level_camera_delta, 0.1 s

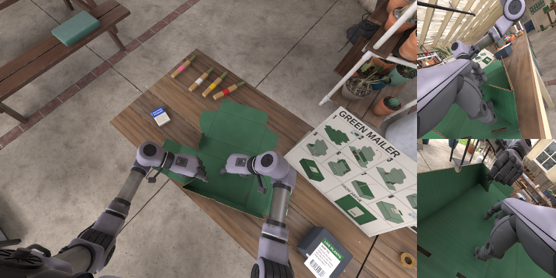R 102 795 157, 0 100 -1, -97 0 26, 47, tips 15 4 123, 24 89 125, 5 44 74, -11 40 67, -27 38 59. L -33 759 130, 47 86 -18, -85 50 15, 29, tips 15 -16 108, 24 -76 109, 5 -44 75, -11 -40 67, -27 -38 59. Base. Camera 811, 0 93 36, 100 0 0

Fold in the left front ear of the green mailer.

R500514498500501496503t500501501i501506500m500500500r500500500l500500500 L508507486495512501499t500499500m500500500r500501500l500500501 B500500500
